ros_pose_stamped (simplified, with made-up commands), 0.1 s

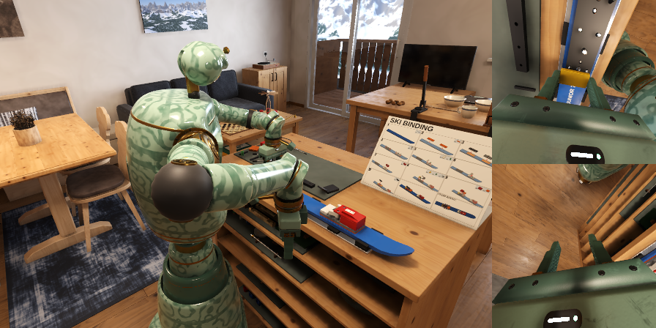R 282 -371 129, 0 0 -100, 17 98 0, 54. L 359 118 82, -1 0 -100, -87 -50 1, 52. Base. Camera 112 -943 653, 12 89 -44, 99 -15 -4
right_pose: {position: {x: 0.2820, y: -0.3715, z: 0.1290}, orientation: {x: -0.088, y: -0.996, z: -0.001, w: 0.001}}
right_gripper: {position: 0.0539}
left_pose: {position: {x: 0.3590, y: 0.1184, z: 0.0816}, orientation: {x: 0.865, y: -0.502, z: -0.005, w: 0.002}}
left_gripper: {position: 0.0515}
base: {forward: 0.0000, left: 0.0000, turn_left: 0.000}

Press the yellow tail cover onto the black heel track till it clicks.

right_pose: {position: {x: 0.2820, y: -0.3715, z: 0.1289}, orientation: {x: -0.088, y: -0.996, z: -0.001, w: 0.002}}
left_pose: {position: {x: 0.3562, y: 0.1088, z: 0.0742}, orientation: {x: 0.864, y: -0.504, z: -0.004, w: 0.003}}
left_gripper: {position: 0.0412}
base: {forward: -0.0001, left: 0.0002, turn_left: 0.000}
